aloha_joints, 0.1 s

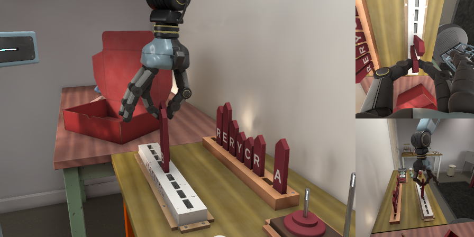R joints -7 45 42 119 -48 40 -148, 474 368 177, -5 -7 -100, -63 -77 8, 5, tips 0 -16 175, 30 94 176, 0 12 178, -30 95 177. Torso joints 661. Base. Camera 933 -273 385, -52 80 -28, 84 54 -3
[-0.118, 0.791, 0.735, 2.072, -0.844, 0.699, -2.589, 0.03, 0.000, -0.016, 0.175, 0.030, 0.094, 0.176, 0.000, 0.012, 0.178, -0.030, 0.095, 0.177, 0.661, 0.000, 0.000, 0.000]

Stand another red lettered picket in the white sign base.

[-0.117, 0.790, 0.735, 2.081, -0.844, 0.697, -2.587, 0.00, 0.000, 0.010, 0.161, 0.030, 0.094, 0.176, 0.000, -0.030, 0.152, -0.030, 0.094, 0.177, 0.661, 0.000, 0.000, 0.000]
